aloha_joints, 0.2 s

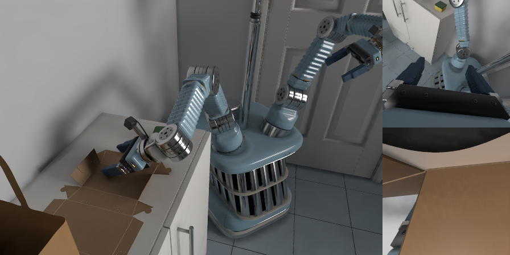R joints 18 18 -27 70 -65 91 -85, 277 -707 23, -64 -57 -51, 70 -70 -10, 84. L joints -20 4 -5 82 39 102 103, 349 71 165, -31 -78 -54, -95 28 13, 94. Torso joints 236. Camera 950 -808 593, -72 38 -58, 47 88 -1
[-0.356, 0.064, -0.082, 1.434, 0.680, 1.775, 1.791, 1.00, 0.307, 0.317, -0.469, 1.215, -1.140, 1.581, -1.487, 0.89, 0.236]

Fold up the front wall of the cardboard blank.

[-0.357, 0.067, -0.081, 1.430, 0.680, 1.776, 1.794, 1.00, 0.336, 0.367, -0.466, 1.142, -1.104, 1.616, -1.603, 0.86, 0.235]
